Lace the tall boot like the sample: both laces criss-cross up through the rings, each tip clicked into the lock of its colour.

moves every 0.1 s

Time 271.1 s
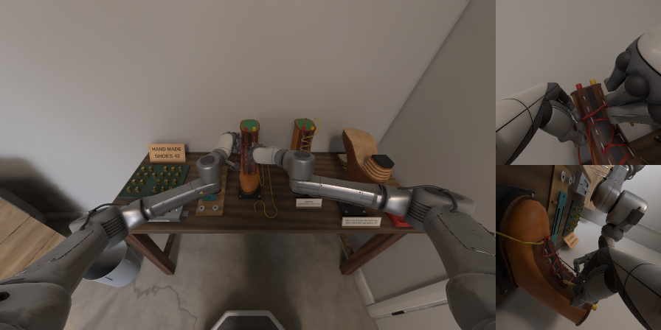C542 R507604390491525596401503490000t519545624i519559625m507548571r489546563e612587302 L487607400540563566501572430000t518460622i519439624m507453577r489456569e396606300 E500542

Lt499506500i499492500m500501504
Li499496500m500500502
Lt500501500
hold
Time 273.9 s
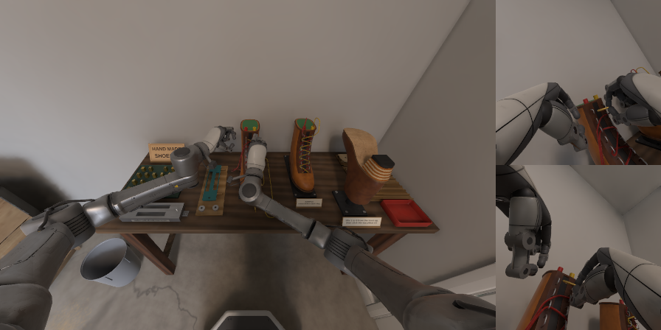C542 R503597393505519598520404518000t519545623i519559625m507548569r489546561e568625293 L481597393555562556481574436005t517465622i518434624m507453580r489457571e380597296 E500542

Rm500499504r500498503 L501499499
Ri501495498r500499503
hold
hold
hold
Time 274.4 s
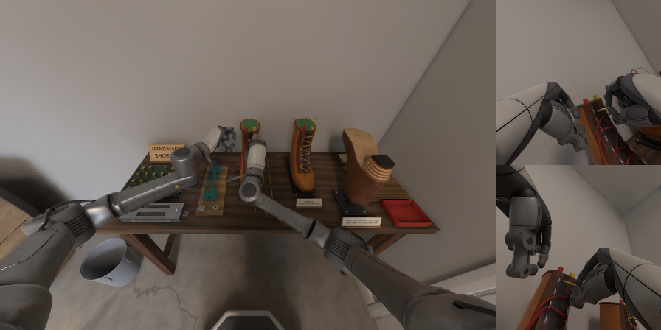C542 R503597393505519598520404518000t519545624i519559625m507547572r489545564e568625293 L481597393555562556481574436005t517465622i518434624m507453580r489457571e380597296 E500542

R502499499 L502498499
hold
L502499499
hold
Rm500500502r500500501
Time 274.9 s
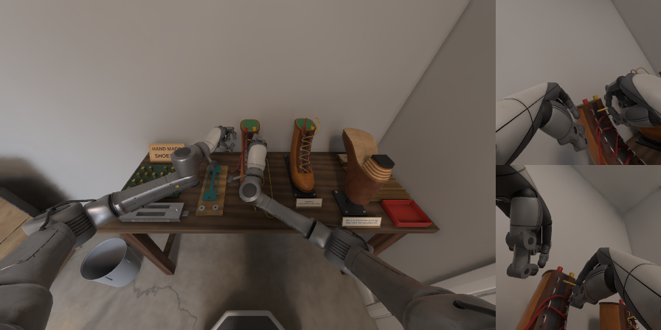C542 R503597393505519598520404518000t519545624i519559625m507547572r489545564e569625293 L482597393555562556481574436005t517465622i518434624m507453580r489457571e380597296 E500542

R500499499501501500500 L501499499501500500500
R499499502502505499500 L502499500502500500500
R497500506504508498500 L502499502504500499500
R495500506504507498500 L503499503505501499500
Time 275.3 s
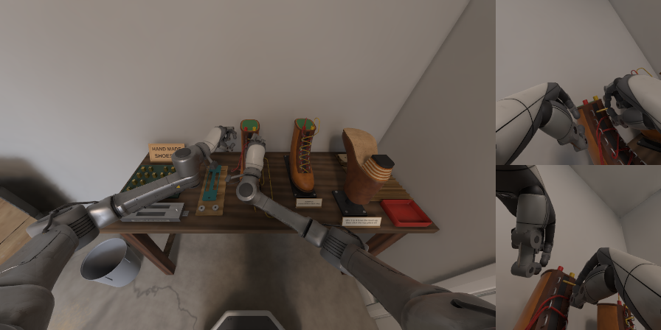C542 R503597395512516598519403514000t519545624i519559625m507547574r489545565e564625294 L482597394556560558481577438005t517465622i518434624m507453580r489457571e382600295 E500542

R496499504 L502500503505501499500
R497498503501497499500 L503499502505500499500
R498498503501491499500 L503499502505500499500
R498499504503487499500 L504498502505500499500
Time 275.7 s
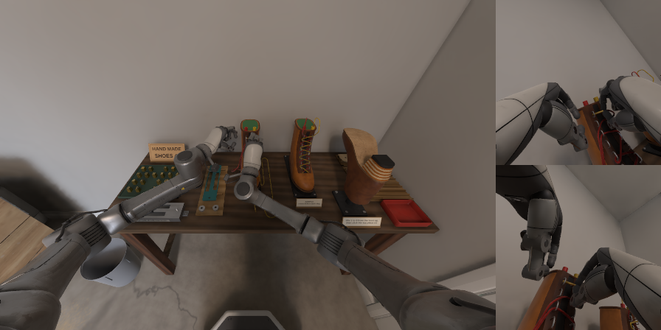C542 R501597397509513599517402512000t519545624i519559625m507547574r489545565e565623296 L483597395557555561482581444005t517465622i518434624m507453580r489457571e387608293 E500542

R498499505505486498500 L503500502505500499500
R497499504506488498500 L503499503505500499500
R496499503505490498500 L503500503505500499500
R495499502503493499500 L503499502505500499500
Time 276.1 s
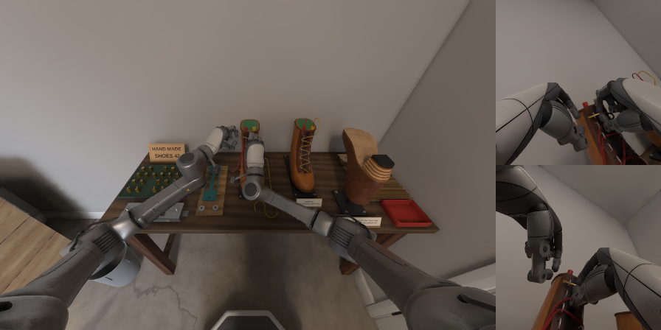C542 R498597399492506600512401507000t519545624i519559625m507547574r489545565e572619299 L484597397558550565483585450005t517465622i518434624m507453580r489457571e394616290 E500542

R495498501502495499500 L502499502504500499500
R497499500 L501498501503500499500
hold
hold
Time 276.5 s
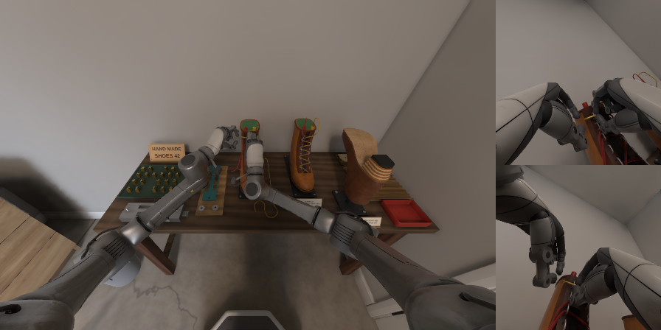C542 R497597400488504599511401506000t519545624i519559625m507547574r489545565e573617300 L484597398558546567484587453005t517465622i518434624m507453580r489457571e400621288 E500542

R500499499
hold
Le499497503
hold
Le497494504
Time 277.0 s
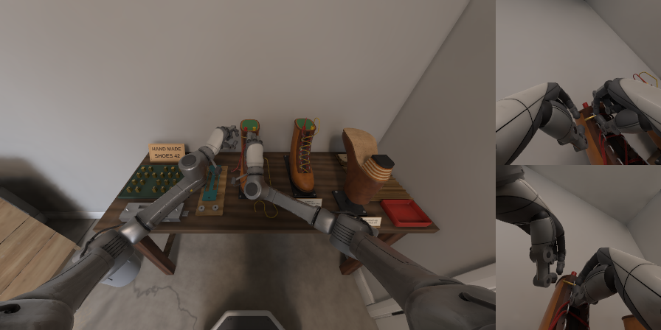C542 R497597400488504599511401506000t519545624i519559625m507547574r489545565e572617301 L484597398558546567484587454005t517465622i518434624m507453580r489457571e399620289 E500542

Le495493505
Le495493505
Le496494504
Le495492505
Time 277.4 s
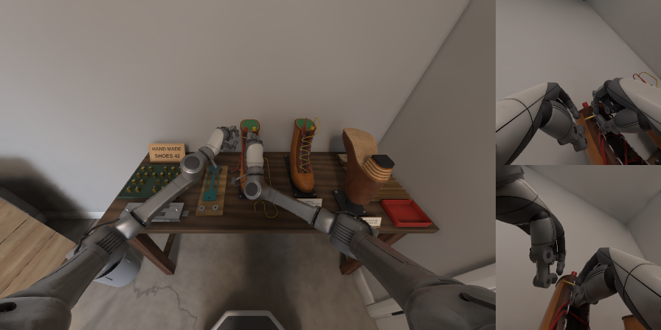C542 R497597400488504599511401506000t519545624i519559625m507547574r489545565e573617300 L484597398558546567484587454005t517465622i518434624m507453580r489457571e396616290 E500542

Le491487507
Le484477512
L501498498e479467516
L501498498500500499500e482466516
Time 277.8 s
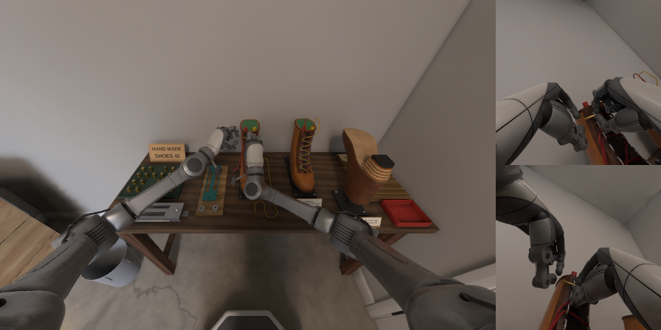C542 R497597400488504599511401506000t519545624i519559625m507547574r489545565e573617300 L484597398558546567484587454005t517465622i518434624m507453580r489457571e389607295 E500542

L502498499503498496500e495485509
L505499499506495492500
L508501501508492487500e520517501
L510500502510491485500e526516504
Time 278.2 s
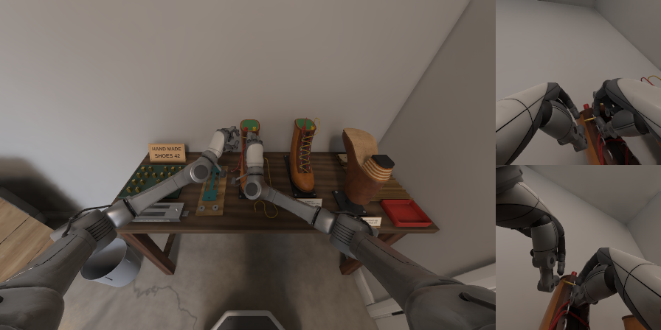C542 R497597400488504599511401506000t519545624i519559625m507547574r489545565e573617301 L485596399558537572494591458005t517465622i518434624m507453580r489457571e390607296 E500542

L511501501509492488500e525514504
L510501501506495492500e521511504
L508500501
L505499500t500498500i500502500
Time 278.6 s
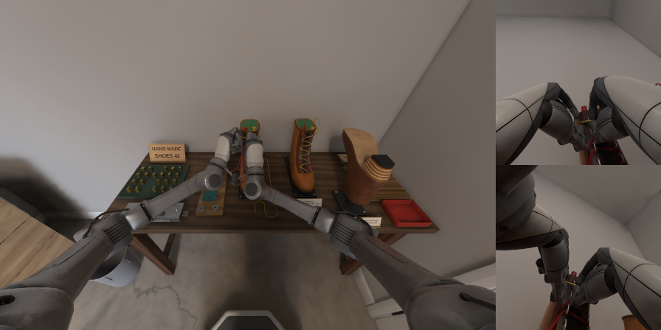C542 R496597400488504599511401506000t519545624i519559625m507547574r489545565e572617300 L489596400556519581513594469005t517465622i518434624m507453580r489457571e398611297 E500542

Lt501495500i501505500
Lt501495500
Lt501495500i501505500
Lt501495500i500505500
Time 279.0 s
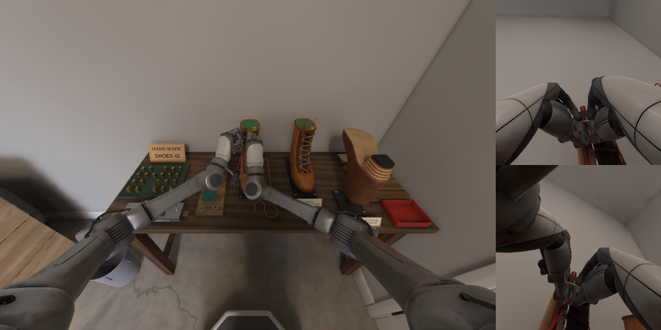C542 R497597400488504599511401506000t519545624i519559625m507547574r489545565e572617300 L490596400556519581513594469000t518460622i519438624m507453580r489457571e399612297 E500542

Lt501495500i500505500
Lt501495500i500505500
L501499499t501497499i501504498m500500499
Lt500496498i501504497m500500497r500499497
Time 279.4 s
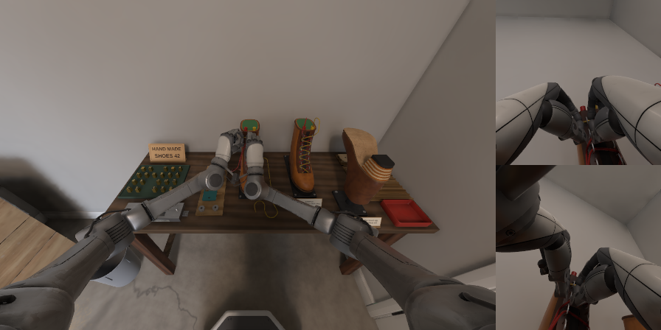C542 R497597400488504599511401506000t519545624i519559625m507547574r489545565e572617300 L490596400556519581513594469000t518456623i519442625m507453580r489457571e399612297 E500542

Lt501493497i501507496m500500496r500500497
Lt501492497r500500497
Lt501491497i501507497m500500497r500500497
Lt501490496i501508496m500500497r500500497
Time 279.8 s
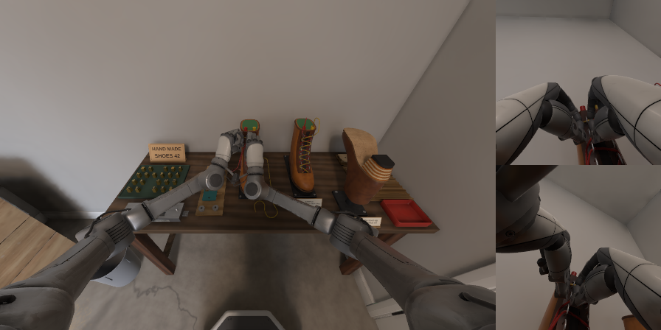C542 R497597400488504599511401506000t519545624i519559625m507547574r489545565e573617300 L490597400556519581513594469000t518456623i519443624m507453576r489456567e399612297 E500542

Rt500502498i500498498m500500502r500499502 Lt501489496i502509496m500500497r500500497
Rt499495499i499503498m500499504r500499504 Lt501493497i501506497m500500497r500499497
Rt498491499i499506499m500499504r500499505 Lm500500497r500499497
Rt498490499i499506499m499499504r500499504 Lt501493497m500500497
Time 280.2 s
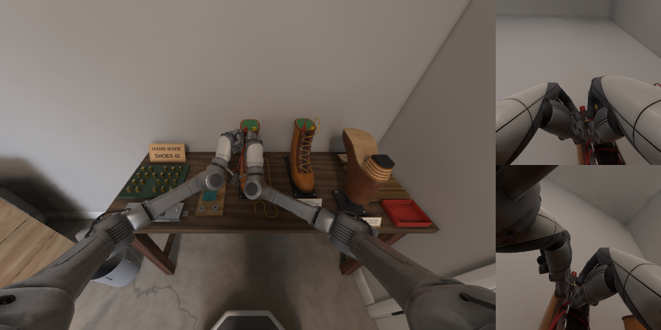C542 R497597400488504599511401506000t518543623i519562624m507547576r489544568e572617301 L490596400556519581513594469000t518456623i520443624m507453573r489456564e399612297 E500542

Rt499492499m499500502 Lm500500497r500499498
Rt499494499m500501502
Rm500501501
L500499499
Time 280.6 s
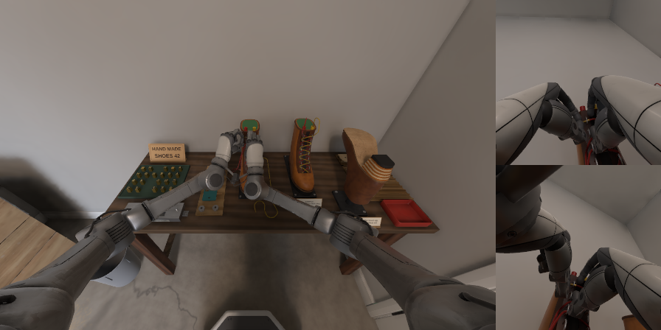C542 R497597400488504599511401506008t517533622i518567624m507547580r489543571e572617300 L490596400556519581513594469000t518456623i519443624m507452569r489454562e399612297 E500542

R501499496t500500501i500499500 L499499499
R501499493t500502501 L497499499
R501499489t500503500 L493498498498499501500
R500498486499499500500 L488498497495499503500
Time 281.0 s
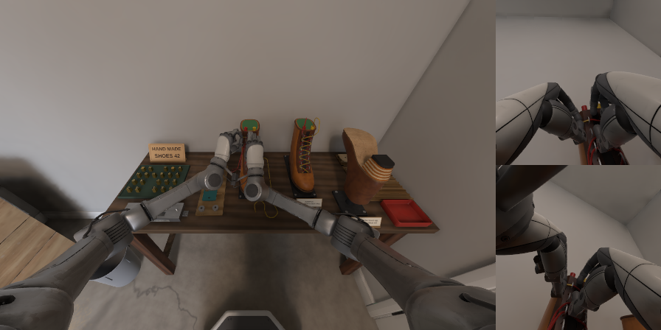C542 R497597397488504599511401506007t517534622i518566624m507547580r489543571e573618299 L488596400555520581512594468000t518456623i519443624m507452569r489454562e398612297 E500542

R497497486495496497500 L484498494492499504500
R494495488490493494500t500501500 L481497492490498505500
R491493491484489491500e521493499 L480496490490498506500t501492496m500499499r500499499
R488492494481486489500e522488504 L480496489491498505500t501491496
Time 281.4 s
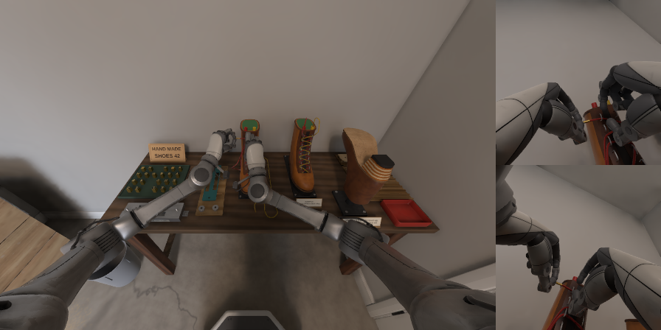C542 R494596393479520596502402521005t517535622i518566624m507547580r489543571e580619297 L480597398551535578506589455000t518456623i519443624m507452569r489454561e392614290 E500542

R486492497483486490500e515486508 L480496488491498505500i501507497
R486495499487489493500e507487510 L480498489491499505500t501490496
R488496500493494496500 L484498492493499504500t501490495i501508496
R492498501497498498500 L489499494495499503500t501489495i502510495m500500499
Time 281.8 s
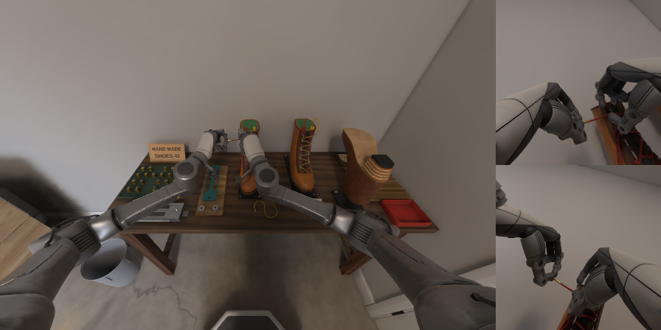C542 R488595392468541586486409539005t517535622i518566624m507547580r489543571e584613300 L472596394547548574501583445000t519456623i519443625m507452568r489453561e381606289 E500542

L495499496t501488494i502510494
Lt501487494i502511494
Lt501487493
Lt501487493
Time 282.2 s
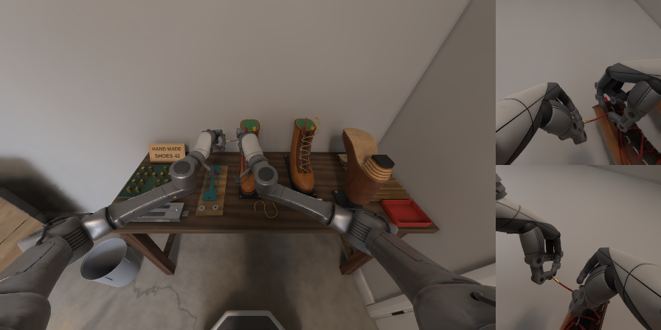C542 R487595392468542585486409540005t517535622i518566624m507547580r489543571e583613301 L471596393546550573500582443000t519456623i519443625m507452567r489453561e379603289 E500542

Lt501489495i502509495
Lt501490496i501508496
hold
Lt501490495
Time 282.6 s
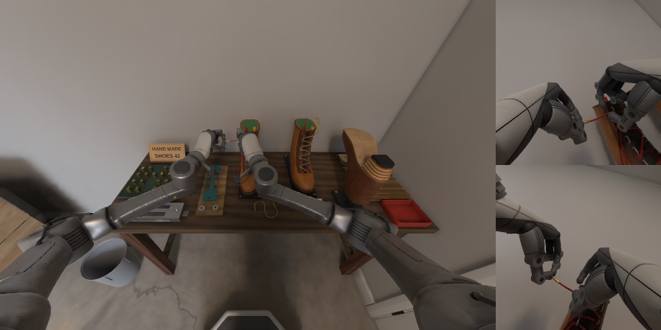C542 R487595392468542585486409539005t517535622i518566624m507547580r489543571e583613301 L471596393546550573500582443000t519456623i519443625m507452567r489453561e379603289 E500542

R500499500 Lt501490495
R499500502501501499500
R498502505501502498500
R496504508501503497500
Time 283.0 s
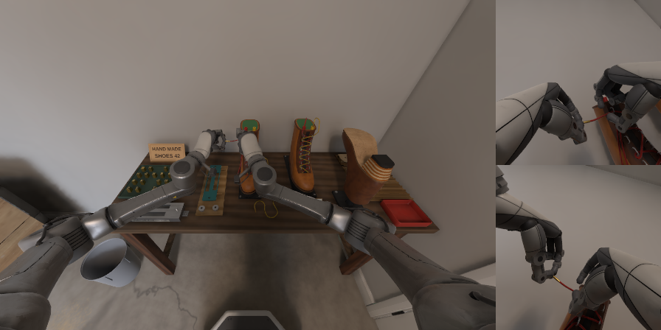C542 R486596393470542586485409539005t517535622i518566624m507547580r489543571e582613302 L471596393546550573500582443000t519456623i519443625m507452567r489453561e379603289 E500542

R496504509501504497500
R497503507501503498500
R499502504
R500500501500501499500 Lt501489495i502509495
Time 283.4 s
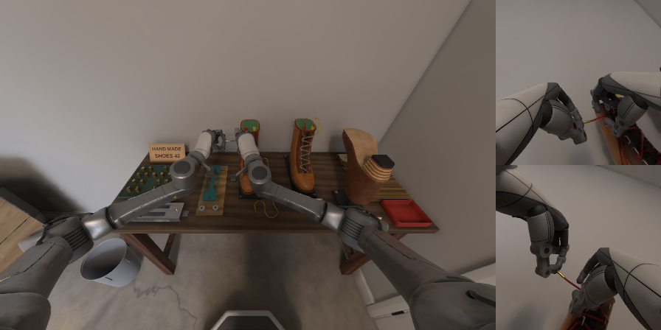C542 R485598397475541587484409538005t517535622i518566624m507547580r489543571e578613303 L471596393546550573501582443000t519456623i519443625m507452567r489453561e379603289 E500542

Lt501489495
Lt501489494
Rt500503500i500497500 Lt501489494
Rt501504500i501495500
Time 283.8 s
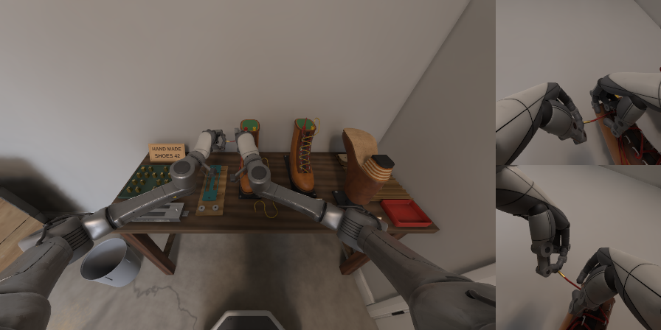C542 R485598397476542588483409539005t517536622i518566624m507547580r489543571e578613303 L471596393546550573500582443000t519456623i520443625m507452567r489453561e379603289 E500542

Rt501504500i501495500
Rt501505500i501495500
Rt501504500i501495500
Rt501504500i500495500
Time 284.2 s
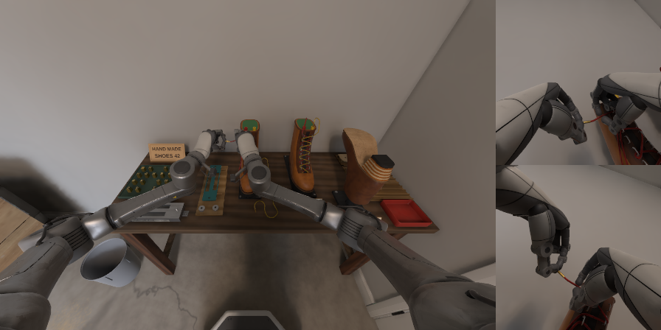C542 R485598397476542588483409539000t518540622i519561624m507547580r489543571e578613303 L471596393546550573501582443000t519456623i520443625m507452567r489453561e379603289 E500542

Rt501504500i500495499
Rt501505500i500494499
Rt501506500
Rt500502499i500497499
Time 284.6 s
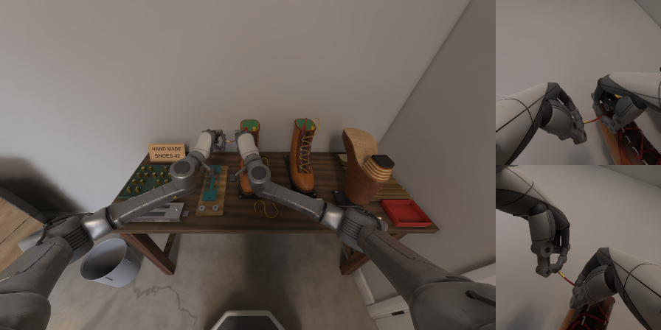C542 R485598397476542588483409539000t518542624i519558625m507547580r489543571e578613303 L471596393546550573501582443000t519456623i520443625m507452567r489453561e379603289 E500542

Rt501507497i501493496m500500499r500500499
Rt501509496i502490495m500500496r500500497
hold
Rt501509497m500500497r500500497
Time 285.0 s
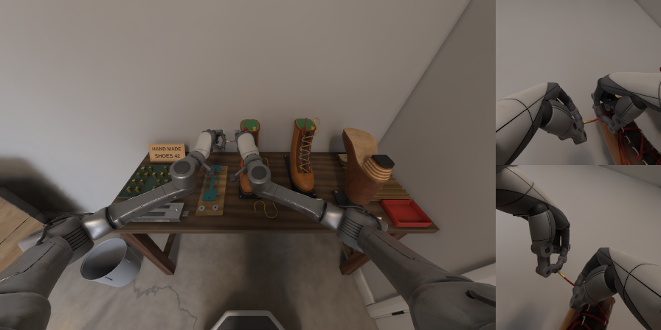C542 R485598397476542588483409539000t518542623i519557625m507547577r489543569e578613303 L471596393546550573501582443000t519456623i520443625m507452567r489453561e379603289 E500542

R502499499t501509497m500500497r500500497
R505499500t501509497m500500497r500500497
R506499501m500500497r500500497
Rm500500497r500501497 Lt502488495
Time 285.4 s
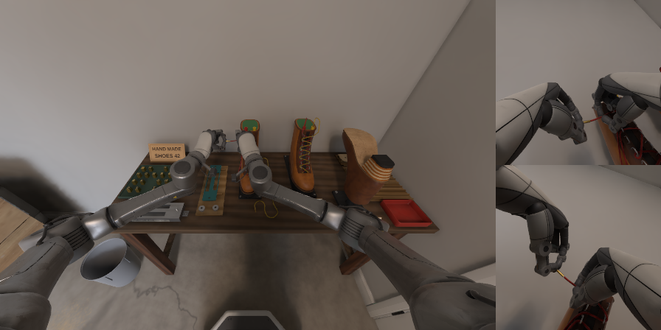C542 R486598398476542587483409539000t518542623i520557625m507547573r489543565e579613303 L471596393547550573500582443000t519456623i520443625m507452567r489453561e379604289 E500542

R504499500m500500497r500501497 Lt502487494i502511494
Rm500500497r500501497 Lt502486493i502512493
Rm500500497r500501498 Lt502486493
Rm500501497 Lt502487493
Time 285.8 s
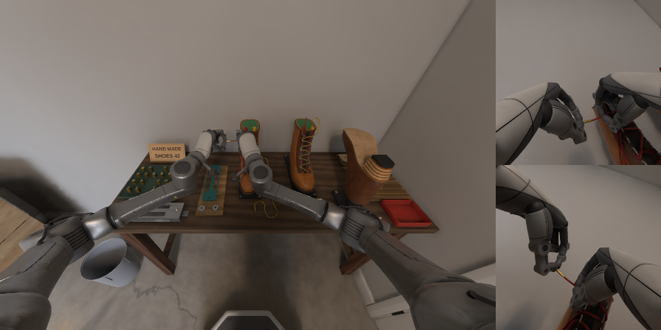C542 R486598398476542588483409539000t518542623i520557625m507547570r489544562e579613303 L471596393546550573500582443000t519455623i521442625m507452567r489453561e379604289 E500542

Rr500502499 Lt502487493
Rm500501499 L501499499
hold
hold
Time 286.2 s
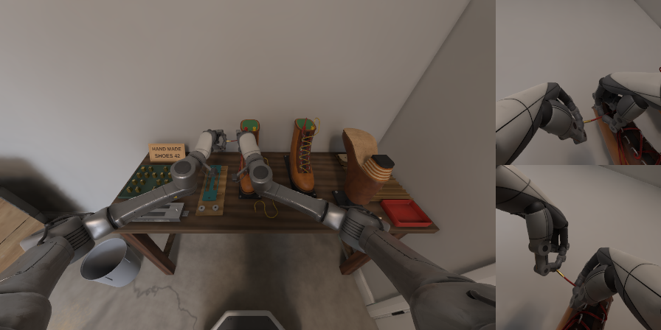C542 R486598398476542588483409539000t518542623i520557625m507548568r489546561e579613303 L472597393546550573501582443000t519455623i520442625m507452567r489453561e380604289 E500542

hold
L501499499
hold
hold
hold
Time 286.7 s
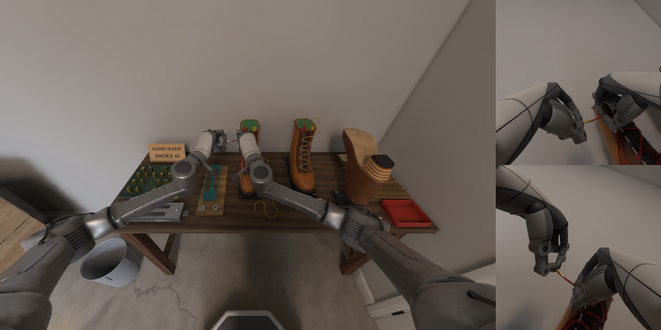C542 R487598398476542588483409539000t518542623i520557625m507548568r489546561e579613303 L472597393546550573501582443000t519455623i520442625m507452567r489453561e380604290 E500542

hold
Lt501493497i500506497
Lt500501500i500501500
Li500499500
hold
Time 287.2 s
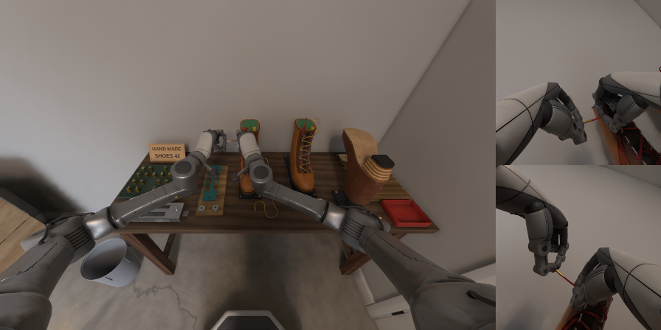C542 R487598398476542588483409539000t518542623i520557625m507548568r489546561e579613303 L472597393546550573501582443000t518456623i520442625m507452567r489453561e380604290 E500542

Lt500502500i500497500m500501504r500501503
Lt499505499i499495499m500501506r500502506
Lt499508499i499493499m499500508r500503507
Li499494499m499500507r500502507
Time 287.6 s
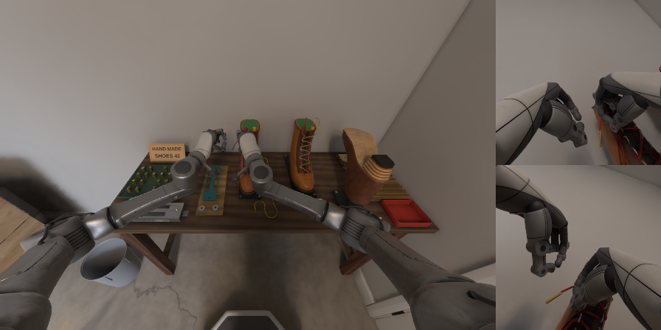C542 R487598398476542588483409539000t518542623i520557625m507548568r489546561e579613303 L472597393546550573500582443000t518461622i519437624m507453573r489456566e380604290 E500542

Lm500500506
Li499499500m500501504r500500503
R500499498 L498498498m500500502
R499499497 L494497496m500500502r500500501
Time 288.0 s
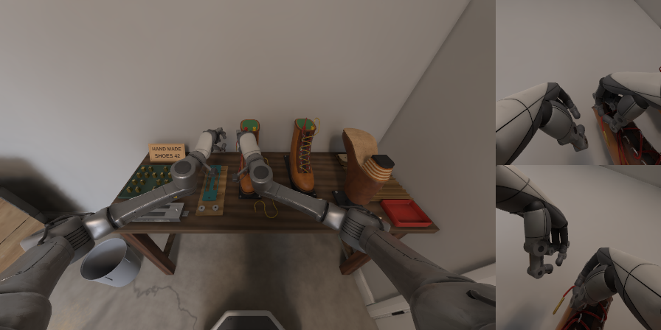C542 R487598398476542588483409539000t518542623i520557625m507548568r489546561e579613303 L472597393546550573500582443005t517465622i519434624m507453579r489457570e379604289 E500542

R498497495 L490497493505495503500m500500501
R496493493501500499500 L488498492515487509500e507516491
R493486493503499498500 L490499490525483518500e512521492
R490478494505499496500 L493500489530482526500e511516495
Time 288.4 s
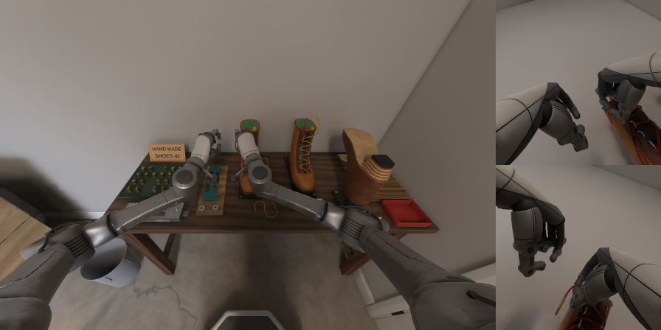C542 R485595396476541588482409537000t518542623i520557625m507548568r489546561e579613303 L466595390528539588496592460005t517465622i518434624m507453580r489457571e380608286 E500542

R488471495506499495500 L494501488530484530500e506506499
R487466495506499494500 L496499487526486531500e500498502
R489461495506499494500 L500498488519488531500
R493455497506499494500e499476518 L506496491511488529500
